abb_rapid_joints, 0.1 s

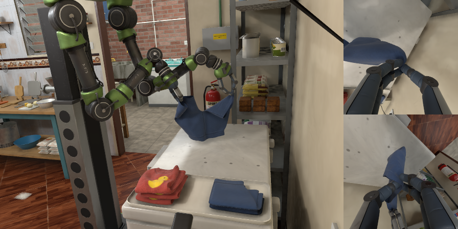R joints -51 4 124 -34 -106 -85, 400 104 265, 22 44 -87, -66 73 20, 0, tips 0 -7 146, 12 5 146, -12 5 146. L joints -3 10 111 -17 -66 -155, 633 225 265, 32 0 -95, 89 35 30, 0, tips 0 8 146, 12 -4 146, -12 -3 147. Torso joints 777. Base. Camera 791 -1122 598, -32 90 -30, 95 31 -9
T_ROB_R: MoveAbsJ [-51.3,3.5,123.8,-34.4,-105.8,-84.5], vmax, fine, tool0;
T_ROB_R: g_MoveTo 0.0;
T_ROB_R: Set_thumb [0.0,-6.7,145.6];
T_ROB_R: Set_index [11.5,5.0,145.9];
T_ROB_R: Set_middle [-11.5,4.8,146.4];
T_ROB_L: MoveAbsJ [-3.0,10.5,111.4,-17.1,-66.2,-155.4], vmax, fine, tool0;
T_ROB_L: g_MoveTo 0.0;
T_ROB_L: Set_thumb [0.0,8.1,146.1];
T_ROB_L: Set_index [11.5,-3.9,146.1];
T_ROB_L: Set_middle [-11.5,-2.8,147.1];
Set_torso [777.3];
Set_base [0.0,0.0,0.0];

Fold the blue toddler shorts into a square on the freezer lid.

T_ROB_R: MoveAbsJ [-49.5,3.1,121.2,-31.4,-105.0,-81.6], vmax, fine, tool0;
T_ROB_R: g_MoveTo 0.1;
T_ROB_R: Set_thumb [0.0,10.0,137.4];
T_ROB_R: Set_index [11.5,-5.3,141.4];
T_ROB_R: Set_middle [-11.5,-7.2,140.9];
T_ROB_L: MoveAbsJ [-4.0,10.2,108.7,-16.9,-64.6,-155.5], vmax, fine, tool0;
T_ROB_L: Set_thumb [0.0,-9.3,137.7];
T_ROB_L: Set_index [11.5,6.9,141.3];
T_ROB_L: Set_middle [-11.5,10.2,141.0];
Set_base [0.0,0.2,0.0];
